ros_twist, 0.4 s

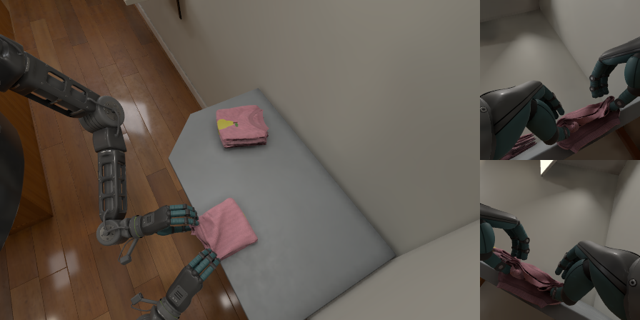R 407 -202 36, 72 51 -46, 44 16 88, 26, tips 15 26 124, 21 67 125, 4 67 125, -13 67 122. L 387 -98 34, 88 -17 -45, -46 -2 -89, 26, tips 15 -26 124, 21 -67 125, 4 -67 125, -13 -66 122. Base. Camera 421 -390 816, 18 50 -85, 95 -30 2

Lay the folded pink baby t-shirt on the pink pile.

right_twist: {linear: {x: 0.001, y: 0.002, z: 0.006}, angular: {x: -0.01, y: -0.01, z: 0.00}}
right_gripper: {position: 0.024}
right_thumb: {thumb_x: 0.000, thumb_y: 0.002, thumb_z: 0.000}
right_index: {index_x: -0.001, index_y: -0.003, index_z: -0.001}
right_middle: {middle_x: -0.001, middle_y: -0.003, middle_z: 0.001}
right_ring: {ring_x: 0.000, ring_y: 0.000, ring_z: 0.000}
left_twist: {linear: {x: 0.000, y: 0.000, z: 0.005}, angular: {x: 0.00, y: 0.00, z: 0.00}}
left_gripper: {position: 0.025}
left_thumb: {thumb_x: 0.000, thumb_y: 0.000, thumb_z: 0.000}
left_index: {index_x: 0.000, index_y: 0.000, index_z: 0.000}
left_middle: {middle_x: 0.000, middle_y: 0.000, middle_z: 0.000}
left_ring: {ring_x: 0.000, ring_y: 0.000, ring_z: 0.000}
cmd_vel: {linear: {x: 0.000, y: 0.000}, angular: {z: 0.000}}
